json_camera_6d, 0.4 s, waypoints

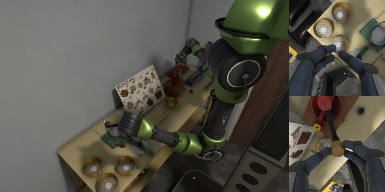R 280 -186 1376, 5 78 62, 100 -3 -4, 23, tips 0 -20 144, 12 20 146, -12 20 146. L -113 210 813, -28 72 64, 1 -66 75, 4, tips 0 12 146, 12 -10 147, -12 -10 146. Base. Camera 1765, -1 -78 -62
{"right": {"position": [0.280, -0.186, 1.376], "rotation": [0.007, -0.623, 0.782, 0.999, -0.034, -0.036], "gripper": 0.023, "thumb": [0.000, -0.020, 0.144], "index": [0.012, 0.020, 0.146], "middle": [-0.012, 0.020, 0.146]}, "left": {"position": [-0.113, 0.210, 0.813], "rotation": [-0.960, -0.218, -0.177, 0.012, -0.664, 0.748], "gripper": 0.004, "thumb": [0.000, 0.012, 0.146], "index": [0.012, -0.010, 0.147], "middle": [-0.012, -0.010, 0.146]}, "base": [0.000, 0.000, 0.000]}

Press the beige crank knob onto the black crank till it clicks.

{"right": {"position": [0.276, -0.168, 1.390], "rotation": [-0.001, -0.630, 0.777, 0.999, -0.033, -0.026], "gripper": 0.008, "thumb": [0.000, -0.006, 0.140], "index": [0.012, 0.007, 0.143], "middle": [-0.012, 0.007, 0.142]}, "left": {"position": [-0.113, 0.210, 0.813], "rotation": [-0.960, -0.217, -0.177, 0.012, -0.665, 0.747], "gripper": 0.004, "thumb": [0.000, 0.012, 0.146], "index": [0.012, -0.010, 0.147], "middle": [-0.012, -0.010, 0.147]}, "base": [0.000, 0.000, 0.001]}
